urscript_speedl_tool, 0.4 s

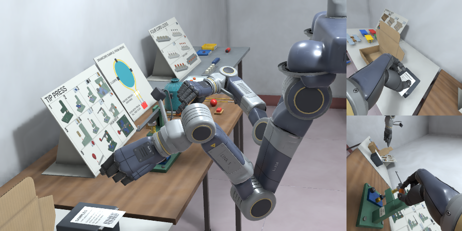R -11 553 1610, -74 61 -29, -25 -64 -72, 6, tips 18 30 124, 18 57 126, 6 45 63, -10 43 56, -22 42 50. L -171 503 1085, -55 62 57, 72 0 69, 19, tips 15 -23 125, 15 -71 125, 6 -44 74, -10 -40 66, -22 -39 60. Base. Camera 714, -2 33 94, 100 6 0

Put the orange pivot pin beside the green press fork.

speedl(in_tool([-0.004, 0.005, 0.006, 0.01, -0.06, 0.00]), a=5) # right
rq_move(255) # right
set_thumb([0.000, 0.000, 0.000]) # right
set_index([0.000, 0.000, 0.000]) # right
set_middle([0.000, 0.000, 0.000]) # right
set_ring([0.000, 0.000, 0.000]) # right
set_little([0.000, 0.000, 0.000]) # right
speedl(in_tool([0.000, 0.000, 0.000, 0.00, 0.00, 0.00]), a=5) # left
rq_move(205) # left
set_thumb([0.000, 0.000, 0.000]) # left
set_index([0.000, 0.000, 0.000]) # left
set_middle([0.000, 0.000, 0.000]) # left
set_ring([0.000, 0.000, 0.000]) # left
set_little([0.000, 0.000, 0.000]) # left
set_base([0.000, 0.000, 0.000])
